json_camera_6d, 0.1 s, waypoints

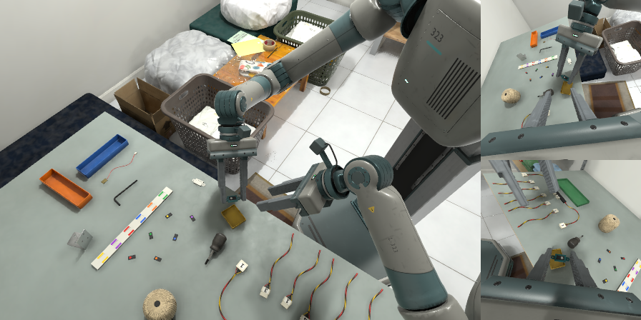R -20 105 849, 2 98 22, -96 8 -27, 47. L 69 95 742, -64 26 72, 52 -55 66, 50. Camera 846, 1 -58 -81
{"right": {"position": [-0.020, 0.105, 0.849], "rotation": [0.279, 0.201, -0.939, -0.960, 0.083, -0.268], "gripper": 0.047}, "left": {"position": [0.069, 0.095, 0.742], "rotation": [-0.563, -0.797, -0.217, 0.519, -0.546, 0.658], "gripper": 0.050}}

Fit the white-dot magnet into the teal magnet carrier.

{"right": {"position": [-0.014, 0.125, 0.862], "rotation": [0.016, 0.240, -0.971, -0.982, -0.177, -0.060], "gripper": 0.037}, "left": {"position": [0.070, 0.095, 0.742], "rotation": [-0.567, -0.795, -0.213, 0.519, -0.547, 0.657], "gripper": 0.050}}
